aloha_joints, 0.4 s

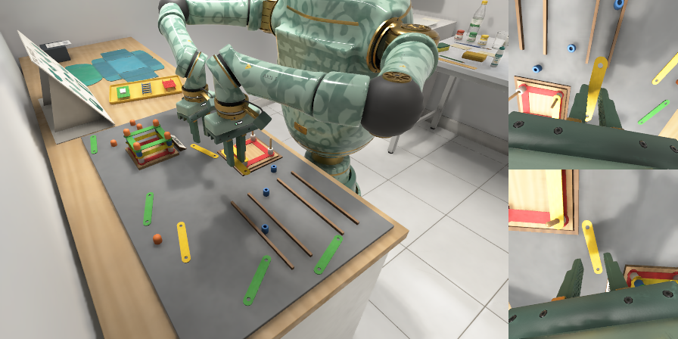R joints 108 29 -107 109 -115 90 -55, 452 -104 69, 0 -1 -100, 96 29 0, 33. L joints 103 33 -91 106 128 -109 17, 472 119 127, 0 -1 -100, 100 -2 0, 17. Torso joints 280. Base. Camera 757 610 550, -44 -64 -63, -82 58 -2
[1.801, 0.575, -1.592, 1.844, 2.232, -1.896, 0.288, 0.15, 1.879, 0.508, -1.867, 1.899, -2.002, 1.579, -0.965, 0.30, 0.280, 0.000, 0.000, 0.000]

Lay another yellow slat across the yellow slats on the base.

[1.801, 0.575, -1.592, 1.845, 2.232, -1.896, 0.288, 0.08, 1.807, 0.500, -1.891, 1.879, -2.048, 1.521, -0.929, 0.30, 0.280, 0.000, 0.000, 0.000]
